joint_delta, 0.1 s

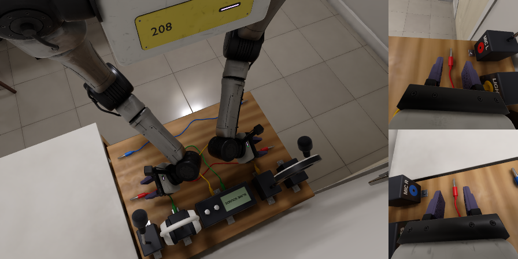R joints -18 -3 -23 77 121 97 129, 189 -217 62, -3 -85 -53, -100 4 0, 41. L joints -17 -2 -30 76 118 94 126, 209 194 62, 13 84 -53, 99 -16 0, 41. Torso joints 619. Base. Camera 396 -144 910, -37 17 -91, 40 91 0

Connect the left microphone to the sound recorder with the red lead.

R503501503488502492507476 L503501503489502493506476 B500500500
